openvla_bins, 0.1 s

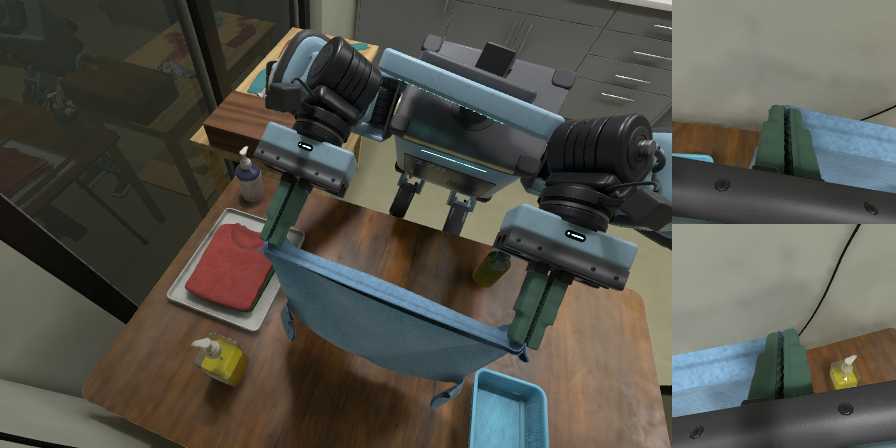R -74 12 401, -40 91 -5, -90 -39 19, 3. L 195 112 344, -40 91 -6, -90 -38 19, 3. Base. Camera 871, 4 -57 -82

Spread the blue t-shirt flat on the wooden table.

125 132 125 128 127 129 3 125 132 124 127 127 128 0 128 128 128
